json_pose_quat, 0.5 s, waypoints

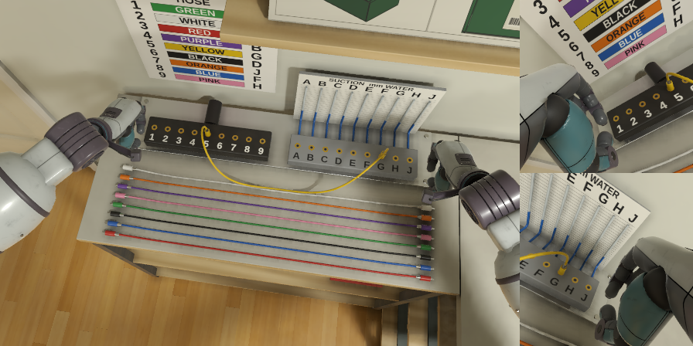R 878 -332 141, 1 3 -100, 100 1 1, 3, tips 24 42 133, 27 75 135, 9 54 93. L 861 351 148, -1 -2 -100, -100 -4 1, 3, tips 24 -42 133, 27 -75 135, 8 -54 93. Base. Camera 478 -9 1094, 34 6 -94, 16 -99 -1
{"right": {"position": [0.878, -0.332, 0.141], "rotation": [0.007, -0.702, -0.712, -0.016], "gripper": 0.003, "thumb": [0.024, 0.042, 0.133], "index": [0.027, 0.075, 0.135], "middle": [0.009, 0.054, 0.093]}, "left": {"position": [0.861, 0.351, 0.148], "rotation": [0.010, 0.720, -0.694, 0.005], "gripper": 0.003, "thumb": [0.024, -0.042, 0.133], "index": [0.027, -0.075, 0.135], "middle": [0.008, -0.054, 0.093]}, "base": [0.000, 0.000, 0.000]}

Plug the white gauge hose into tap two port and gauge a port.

{"right": {"position": [0.849, -0.355, 0.065], "rotation": [-0.125, -0.692, -0.701, 0.118], "thumb": [0.024, 0.041, 0.133], "index": [0.027, 0.076, 0.135]}, "left": {"position": [0.832, 0.395, 0.066], "rotation": [-0.116, 0.711, -0.682, -0.130], "thumb": [0.025, -0.041, 0.133], "index": [0.027, -0.076, 0.135], "middle": [0.008, -0.055, 0.093]}}
